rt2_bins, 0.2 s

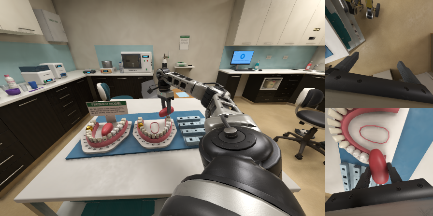R 369 -576 971, -13 2 -99, 87 -48 -12, 46. L 377 298 1240, 0 0 -100, 0 100 0, 110. Base. Head -58 28. Camera 88 -78 1288, 47 -75 -47, -85 -53 0

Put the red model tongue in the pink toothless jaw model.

0 137 147 128 142 124 200 173 128 128 128 128 128 128 0 128 128 128 128 128
